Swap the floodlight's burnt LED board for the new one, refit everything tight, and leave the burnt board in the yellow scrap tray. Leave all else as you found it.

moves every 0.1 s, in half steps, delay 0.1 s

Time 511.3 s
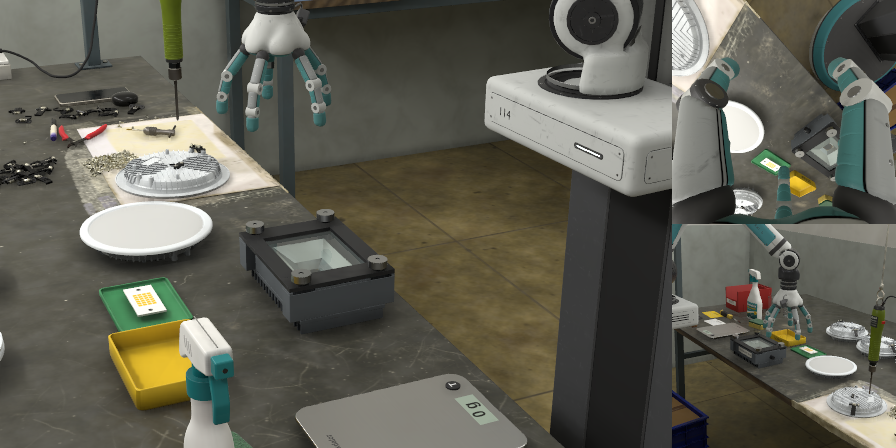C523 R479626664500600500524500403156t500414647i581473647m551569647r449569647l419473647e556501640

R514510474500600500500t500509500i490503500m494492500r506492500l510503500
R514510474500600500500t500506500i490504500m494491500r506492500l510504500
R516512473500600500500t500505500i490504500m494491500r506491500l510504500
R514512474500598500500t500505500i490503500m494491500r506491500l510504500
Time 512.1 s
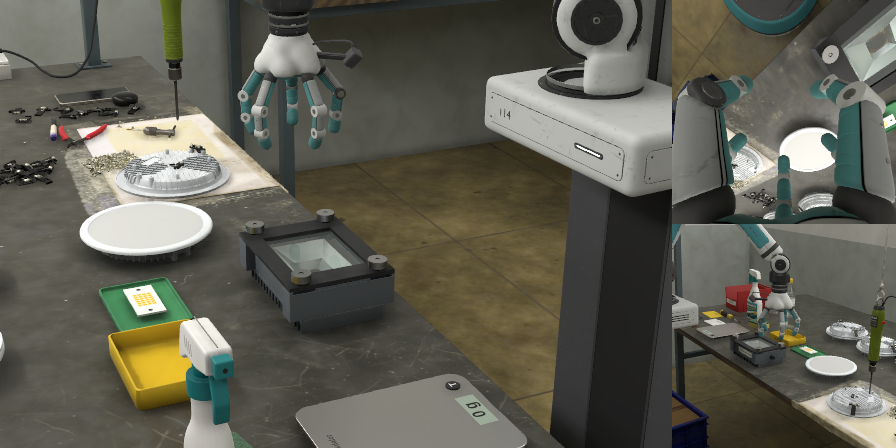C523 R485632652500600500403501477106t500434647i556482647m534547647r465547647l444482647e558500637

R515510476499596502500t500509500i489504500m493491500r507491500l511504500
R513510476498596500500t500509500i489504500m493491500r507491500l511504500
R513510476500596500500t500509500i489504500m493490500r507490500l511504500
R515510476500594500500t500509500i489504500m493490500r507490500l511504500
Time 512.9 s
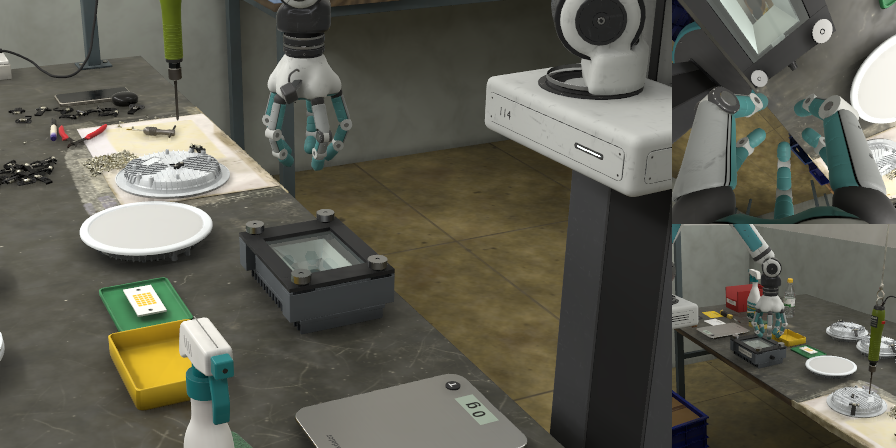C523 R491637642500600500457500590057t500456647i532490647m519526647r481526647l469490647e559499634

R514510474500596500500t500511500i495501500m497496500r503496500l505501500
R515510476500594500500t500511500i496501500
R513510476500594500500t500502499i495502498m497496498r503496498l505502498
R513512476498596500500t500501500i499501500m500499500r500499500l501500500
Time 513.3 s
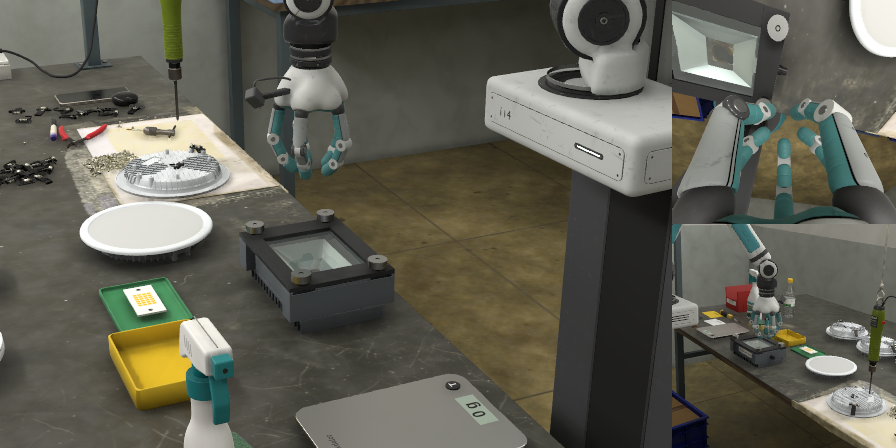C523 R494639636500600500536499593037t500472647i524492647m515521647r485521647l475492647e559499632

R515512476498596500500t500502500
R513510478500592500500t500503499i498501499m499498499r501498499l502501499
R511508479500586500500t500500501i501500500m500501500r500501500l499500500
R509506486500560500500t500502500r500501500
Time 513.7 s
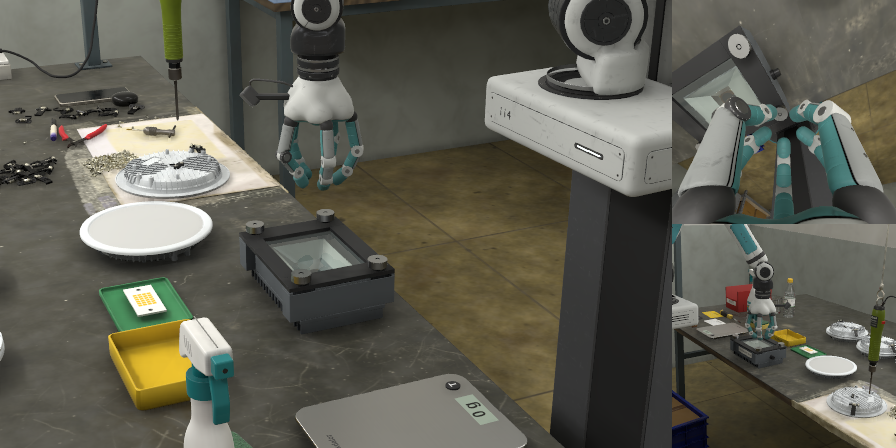C523 R496642630500600500588500547034t500473646i523493646m514519646r486519646l477493646e559499630

Rt500502499i497501499m498497499r502498499l503501499
R502498500500504500500t500501500i501499501m501501501r499501501l499500501
Rt500501500i499500500m500499500r500499500l501500500
Rt500504499i495501498m497496498r503496498l505501498
Rt500501500i501499500m501501500r500501500l499500500
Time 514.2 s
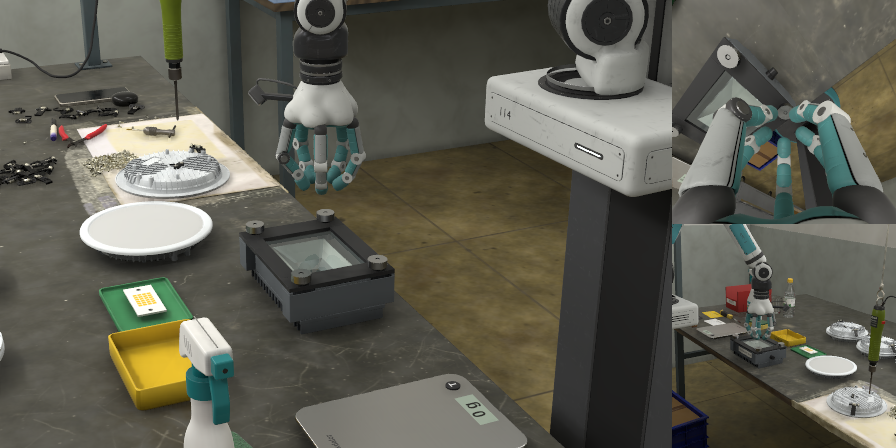C523 R497643629500600500595500530033t500474646i523493646m514519646r486520646l477493646e559499629

Ri502499501r499502501
Rt500498501
Rl498499501
hold
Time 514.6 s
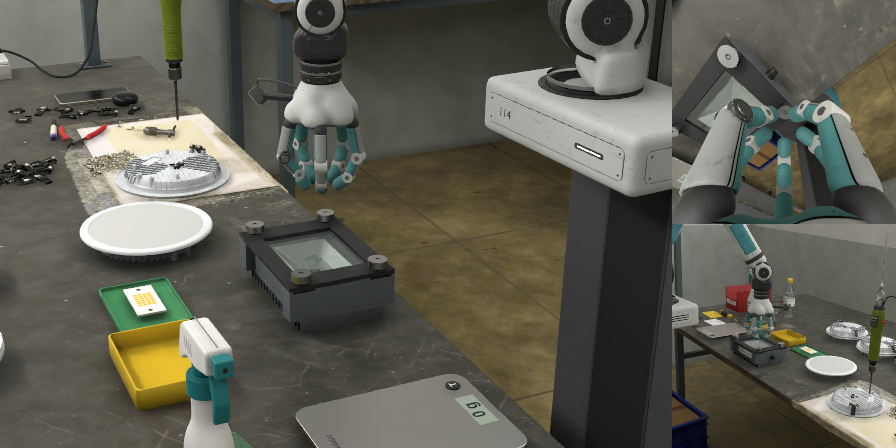C523 R497643629500600500595500530034t500475646i523492647m515520646r486520647l477493646e559499629

R502506501
R505516503
R507524502
R507528502
R507536502
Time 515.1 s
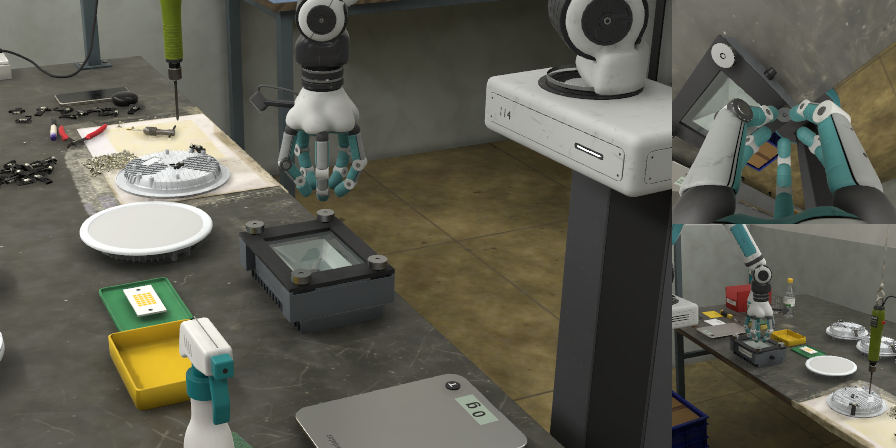C523 R498646629500600500595500530034t500475646i523492647m515520646r485520647l476492646e556500629

R504542501
R502538501
R502528501
R502516501
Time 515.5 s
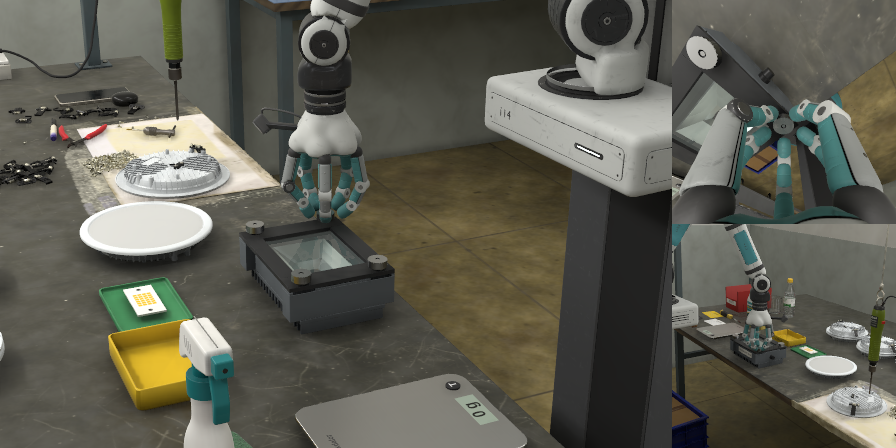C523 R498655629500600500595500530034t500475646i523492647m515520646r485520647l476492646e549504629

hold
hold
R502502501t500501501i498501500m499499501r500499501l501500501
R502498501t500504500i495502500m497497500r502496500l504501500
R502498501500498500500
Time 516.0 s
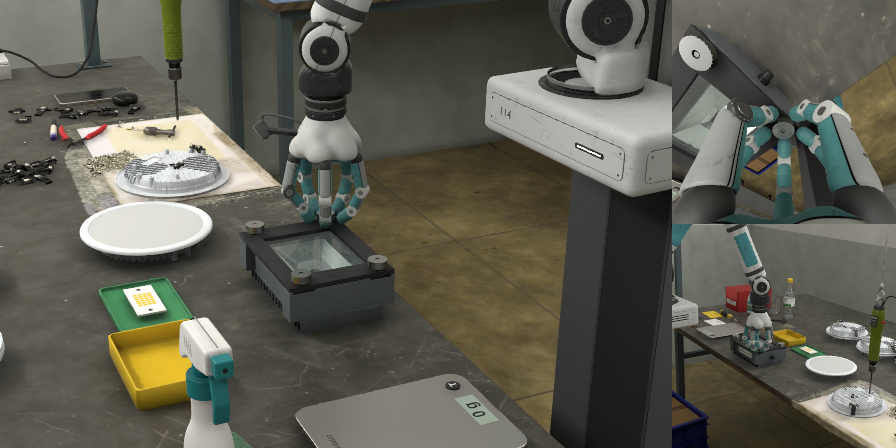C523 R498656629500600500595500530034t500475646i523492647m515520646r486520646l477492646e548504629

R500500500500494500500t500505500i495502500m498498500r503496500l505502500
R500500500500480500500t500502500i495502500m500500499r503496500l504502500
R502500500500460500500t500499500m500499500r503496500l505502500
R502500501500430500500t500503499i495501497m496494497r502497498l504501498
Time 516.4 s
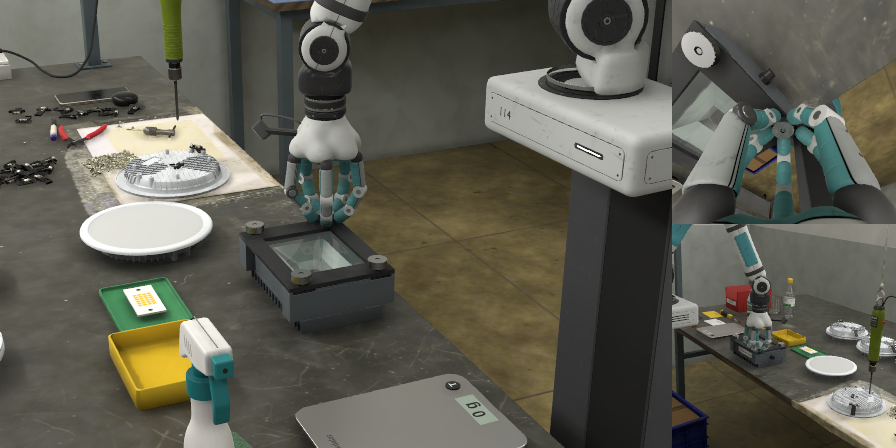C523 R498656629500600500594500534027t500479647i519494647m513520647r488516647l480494647e548504629

R502500501500408500500t500507497i490502494m494490496r506493495l508503495
R502500501500398500500t500510495i485503491m492488493r508490492l512506492
R502498501500396500500t500505497i489499495m496495497r506494495l507506495
R502498501500396500500i489497495
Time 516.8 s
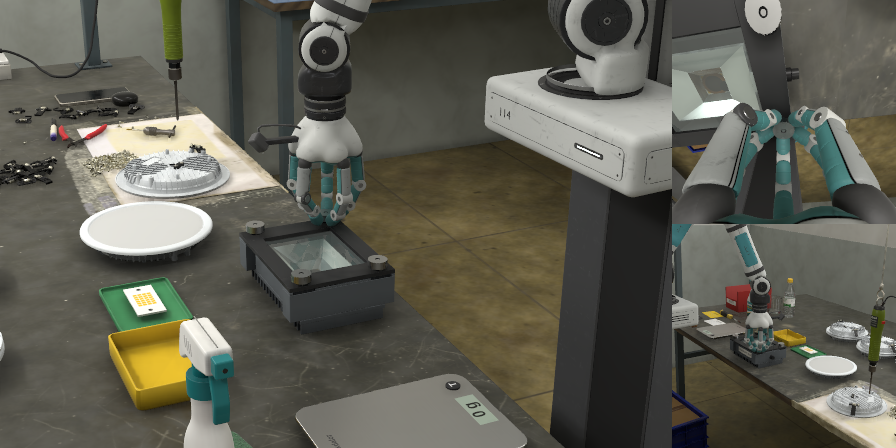C523 R498656629500600500554500584021t500481646i519499646m510515645r489514646l483491646e548504629

R502498500500398500500t500506497i488493495m497495497l508507495
R502498500498398500500t500508496i487494495m495494496r506493495l509508494
R502496501498396500500i486495494m494493495r507491494l511508493
R502496501500396500500t500508496i486495494
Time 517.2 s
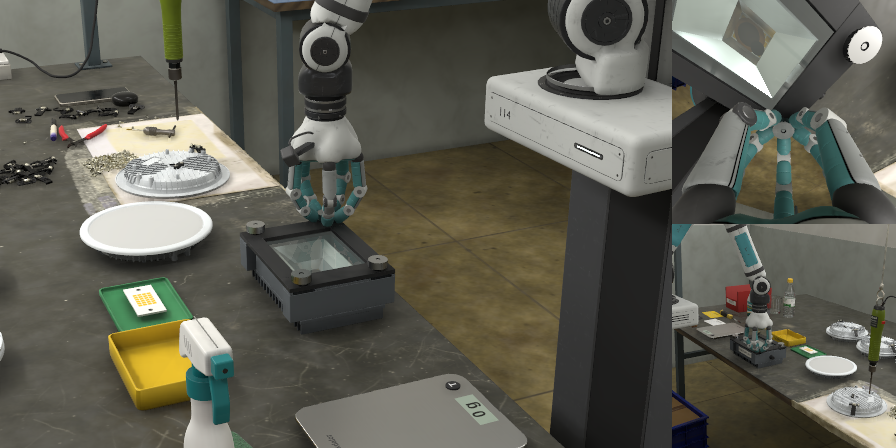C523 R498656629500600500489500599021t500481646i518500646m511514645r489514646l483492646e548504629

R502498501500398500500m493494495r506491494
R502498501500398500500
R502496501500396500500
R502496501500396500500
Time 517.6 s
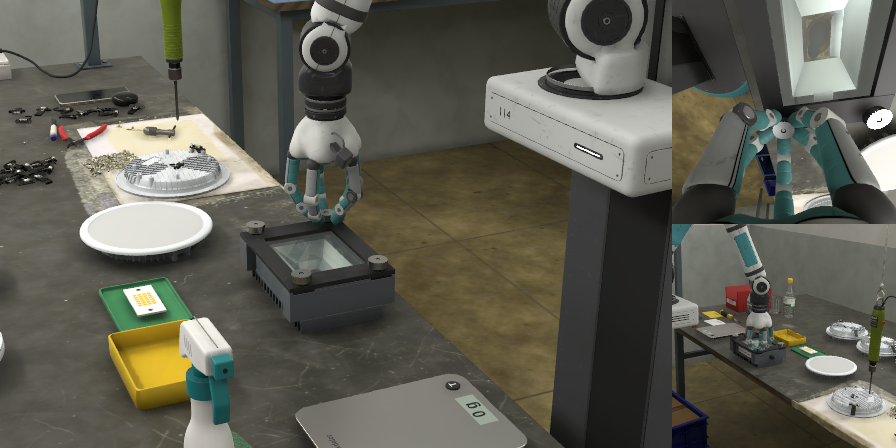C523 R498656629500600500416500555020t500481646i518498646m511514645r490514645l483493646e548504629

R502496501500398500500
R502496501500398500500
R503496503500396500500t500509495i486495493r505490494l512507493
R503496503500396500500
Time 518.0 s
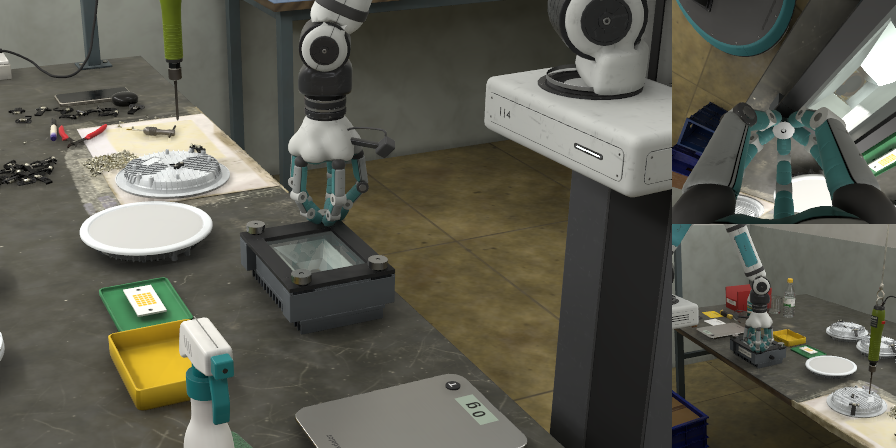C523 R498656629500600500402500480020t500481646i518498646m511514645r490514645l483493646e548504629

R501496504500398502500
R501496504500398502500
R500496502502398500500
R500496502502396500500
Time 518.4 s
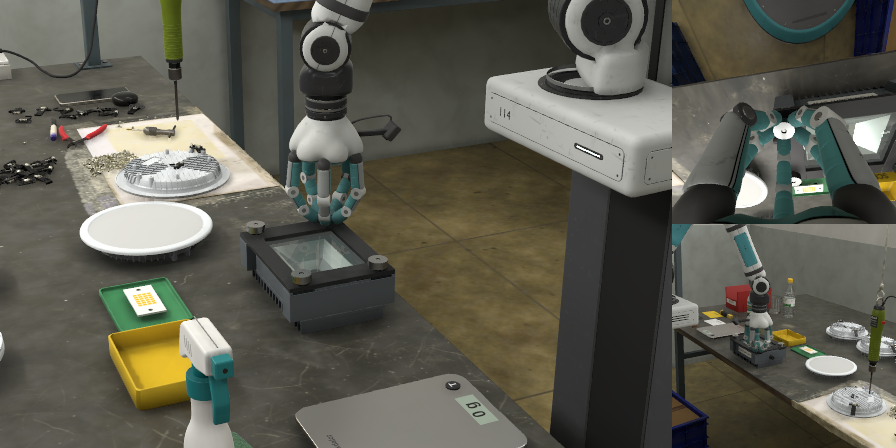C523 R498656629500600499445499417021t500482645i518497646m511515645r489515645l483493645e548504629

R501496504500396500500
R501496504500398500500
R500496502500398500500
R500496502500398500500t500508496i487496494m493493495r506489494l511506494
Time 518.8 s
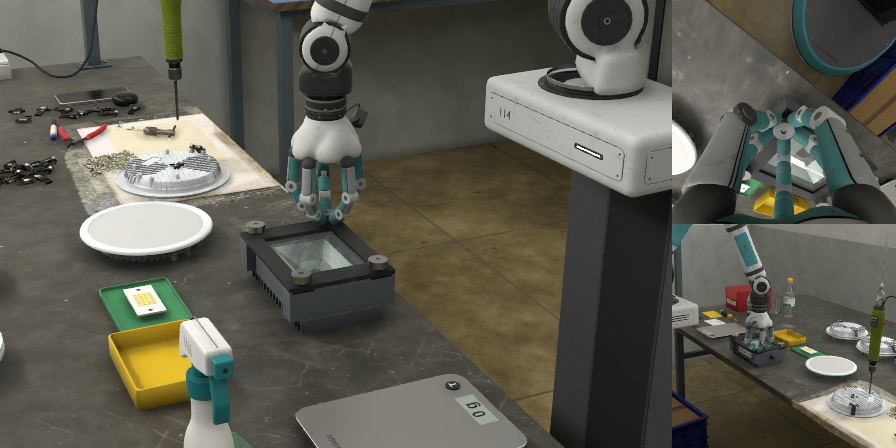C523 R499656629500600500519500402021t500482645i517497646m510515645r489515646l483493646e548504629

R500496502500398502500
R500496502499398502500
R500496502500428500500i487497495l512506493
R499496502500470500500
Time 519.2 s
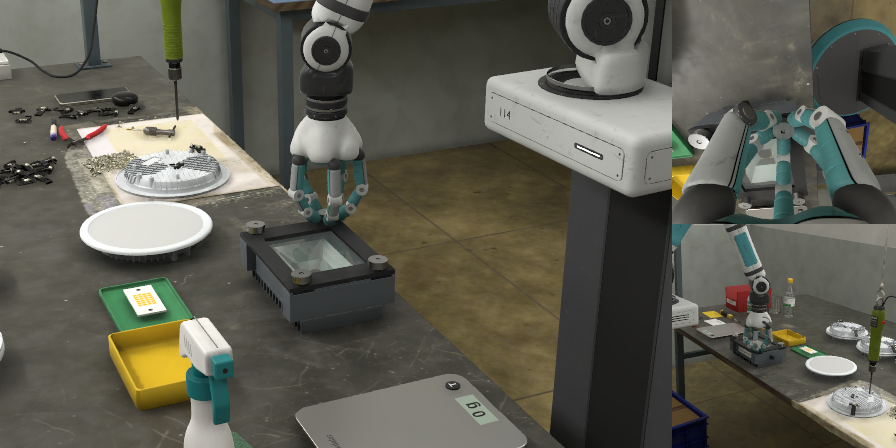C523 R499656629500600500582500443021t500482645i517497646m510515645r489514646l483493646e548504629

hold
hold
Rt500507496i490500495m494494496r505490494
R500496502500504500500t500503498i495499498m497497498r502495497l505503497
R500496502500514500500t500499500i500499500m500501500r500501500l499500500
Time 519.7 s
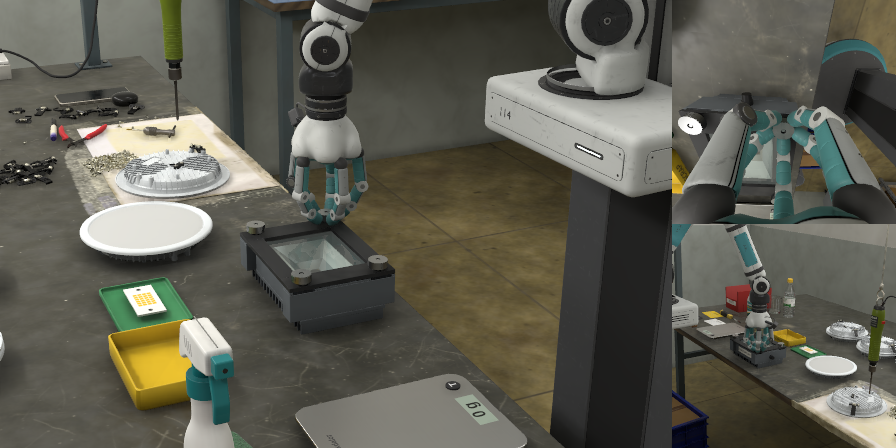C523 R499656629500600500589500455021t500482645i517497646m510515645r489515646l483493646e548504629

R500496502500528500500i500499500
R500498502500560502500t500499500i501499500m500501500r499500500
R500498500500590502500t500499500m500501500r499500500l500499500
R500498500500602500500t500498500i502499500m501501500r499500500l498499500
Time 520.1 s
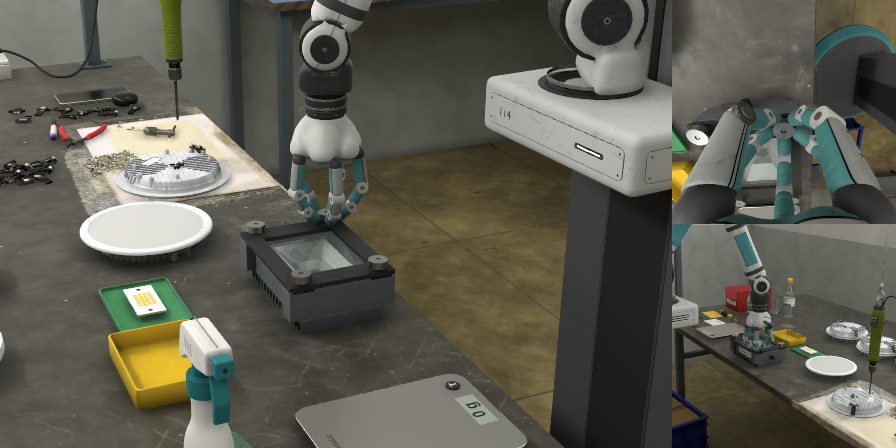C523 R498655629500600500581500441024t500480645i519496647m511516645r488517646l481493646e548504629

R502498501500604498500t500498500i503499499m501502499r498501499
R502500501500604500500
R500500502500604500500r499501500
R502500500500604500500t500499501i503499501m501501501r499502501l498500500
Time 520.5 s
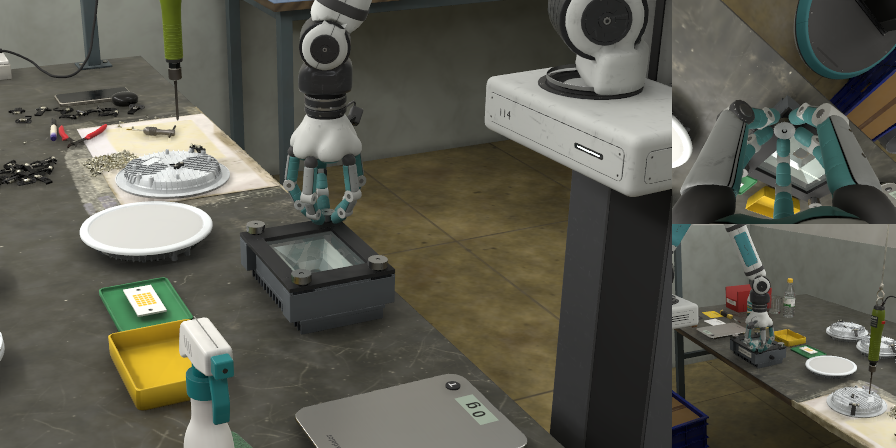C523 R498655629500600500507500400028t500478645i521495646m512518645r486517646l479492646e548504629

R502498500500604500500t500498501i502498501l498500500
R502498501500604500500t500498501m502501502r500502501
R500498502500604500500t500498500i501498500l498500500
R500498502500604500500r500501500
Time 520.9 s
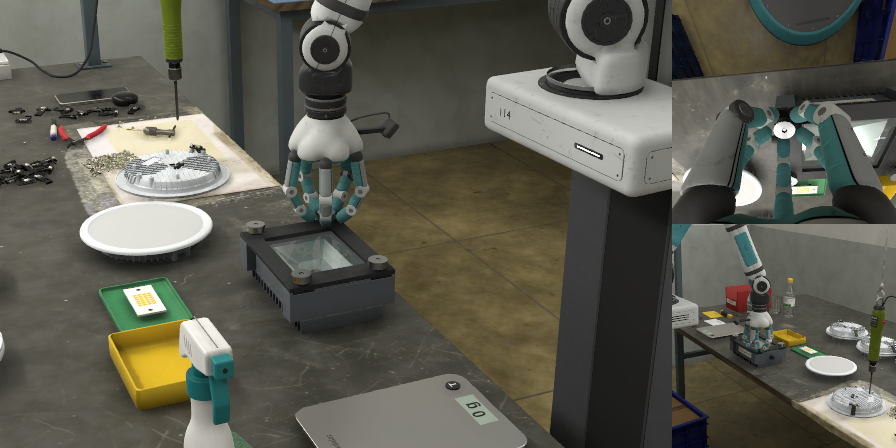C523 R498655629500600500434500425032t500476646i523493646m514520646r486519646l478492646e548504629

R502498500500604500500t500499500
R502500500500604502500
R500500502500604502500
R500498502498604500500
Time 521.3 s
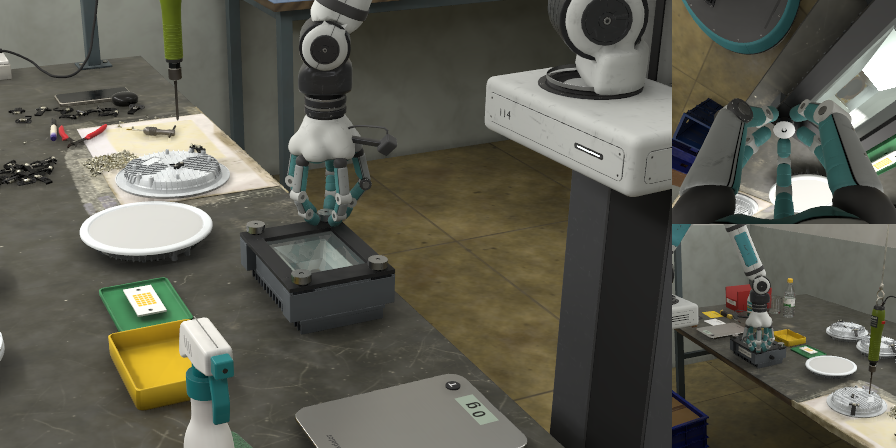C523 R498655629500600501400500494034t500475646i524492646m515520647r486520647l476492646e548504629

R502498501498604500500
R502498501500604500500
R502498501500604500500
R500498500500604500500
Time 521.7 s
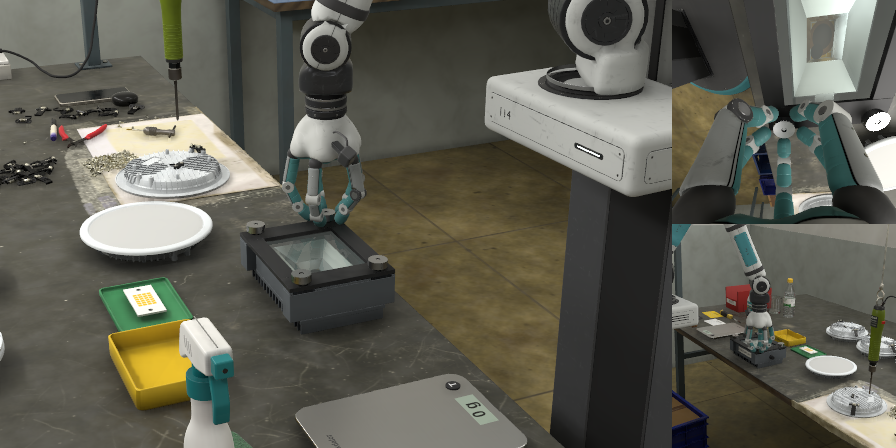C523 R498655629500600500426500567034t500475646i524492646m515520647r486520647l476492646e548504629

R500500500500604500500
R502500501500604500500
R502498501500604500500
R500498502500604502500
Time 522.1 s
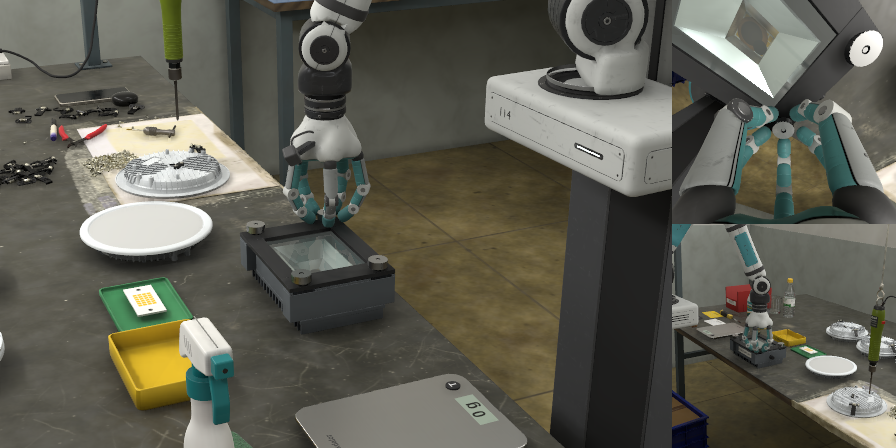C523 R498656629500600500495500600034t500475646i524492646m515520647r486520647l476492646e548504629

R500498500500604502500
R502498500500604500500
R502498501500604500500
R502500501500602500500
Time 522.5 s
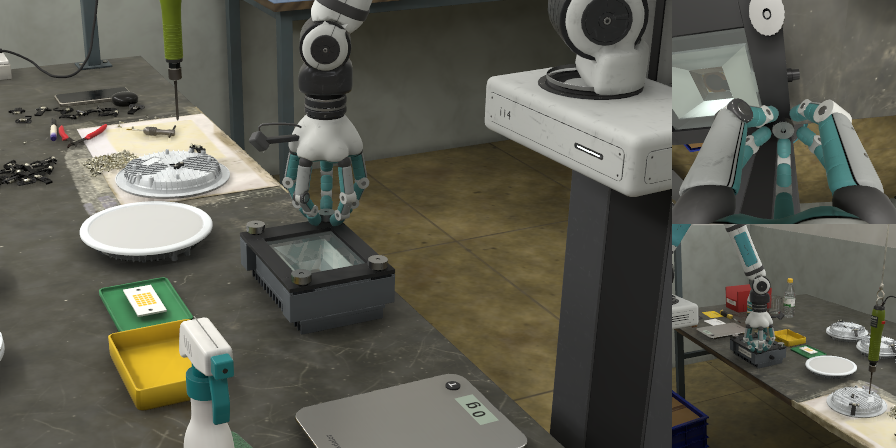C523 R498655629500600500568500574034t500475646i524492646m515520647r486520647l476492646e548504629

R502500501500572500500
R500498500500530500500
R500498500
hold
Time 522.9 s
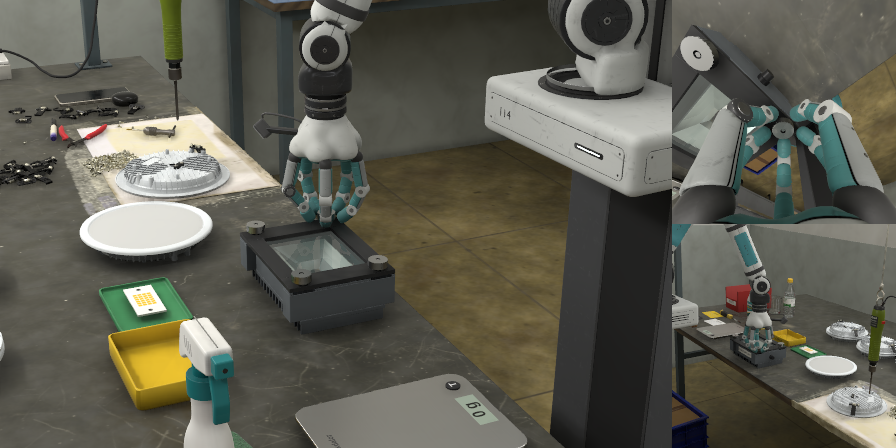C523 R498655629500600500595500530034t500475646i524492646m515520647r486520647l476492646e548504629

hold
hold
R502498501
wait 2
R502498501
Rt500504500i497501500m497497500r502497500l503501500
R502498501i496501500m497496500r503496500l504502500
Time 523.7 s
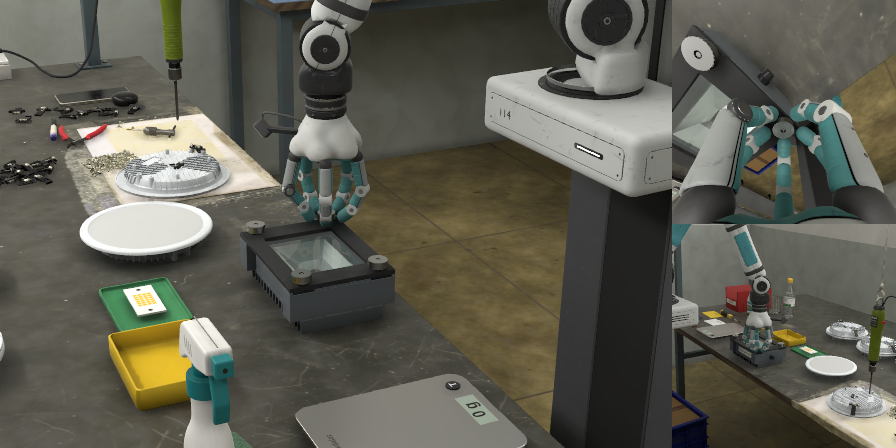C523 R499655629500600500595500530033t500475646i524492646m515520647r486520647l476492646e548504629

R502498501500494500500t500504500i496501500m497496500r503496500
R502498501500478500500t500504500i496501500m497495500r503496500l504502500
R502500501500458500500t500502500i496501500m497496500r503496500l504501500
R502500501498432500500t500499500i496501500r501499500l505501500
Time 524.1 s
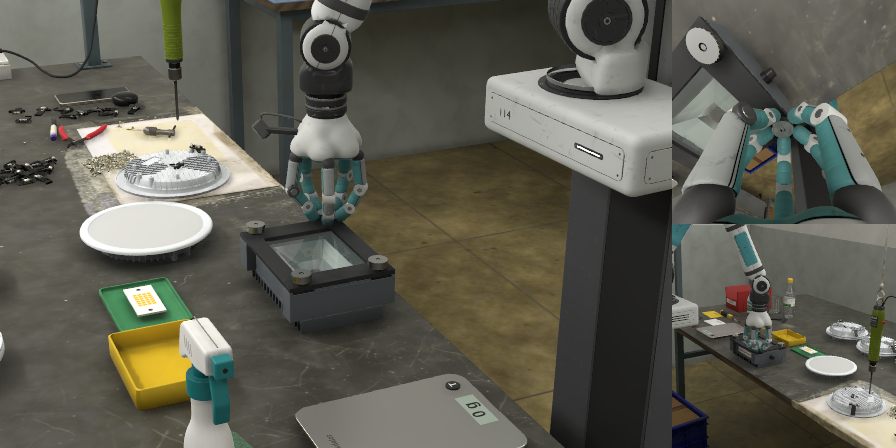C523 R499655629500600500591500541023t500479647i520494647m511515647r488516647l480494647e549504629

R502498501498410500500t500503499i497501499m498497498r502497498l503501498
R502498501500400500500t500507496i493502495m496493495r505493495l507504495
R502500500500396500500t500511495i488503493m493489493r507490493l511506493
R502498500500396500500t500511495i487503493m493489493l512506493
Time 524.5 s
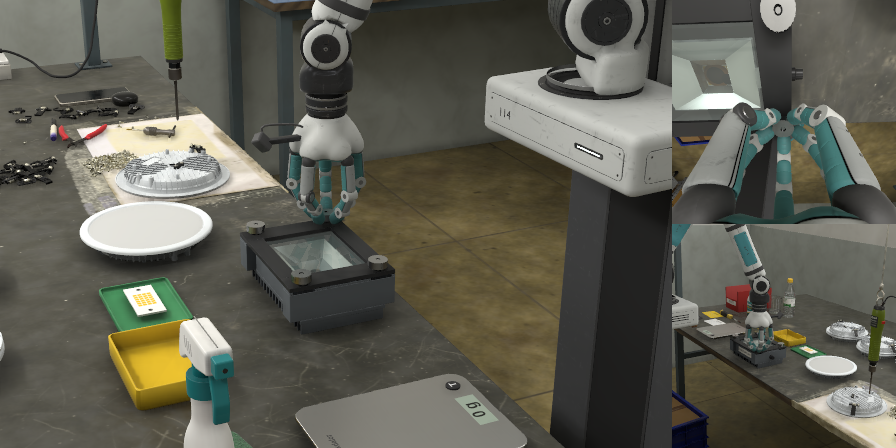C523 R499655629500600500545500589020t500480646i519495646m510514646r490514646l482493646e549504629

R502498501500398500500m493488493r506490494
R502498501500398500500
R502498501500398500500t500509495i487502493
R504498501500398500500
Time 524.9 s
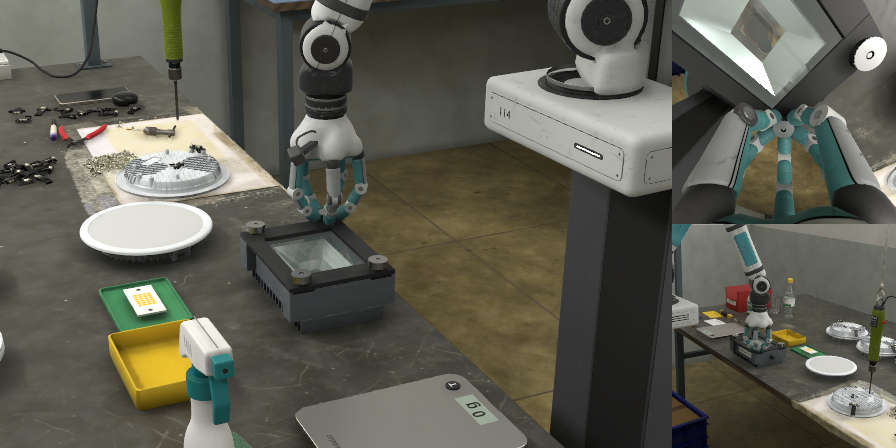C523 R498655629500600500469500595020t500481646i518495646m510514646r490514646l482494646e549504629

R504498501500396500500
R504498501500396500500
R504498501500398498500
R504498501500398498500
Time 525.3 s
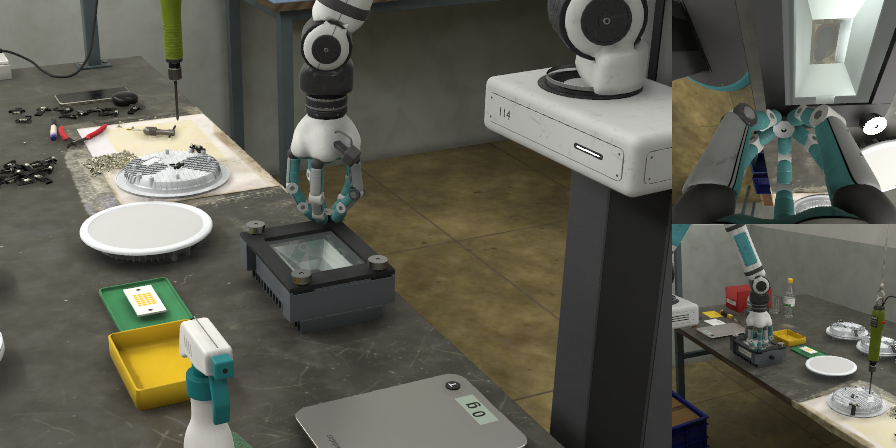C523 R498655629499600500411499546020t500481646i518495646m510514647r491514646l483494646e549504629

R504498501500398500500i487501493m492488492l510506494
R505498503500398500500
R505498503500396500500
R505498503500396500500
